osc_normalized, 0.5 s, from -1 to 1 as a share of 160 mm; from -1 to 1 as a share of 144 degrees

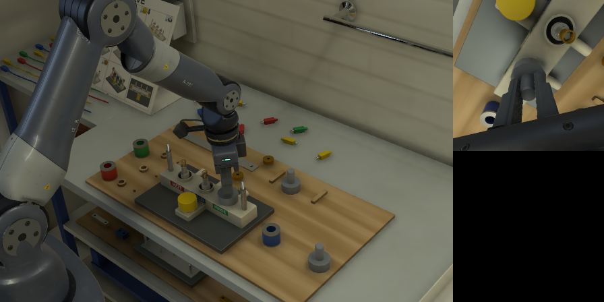R 525 31 856, 0 0 -100, 53 85 0, 17. Base. Camera -160 -925 1768, 48 66 -57, 78 -62 -7

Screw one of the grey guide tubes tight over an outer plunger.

[-0.008, 0.000, -0.004, 0.003, 0.001, -0.425, 1.00, 0.000, 0.000, 0.000]
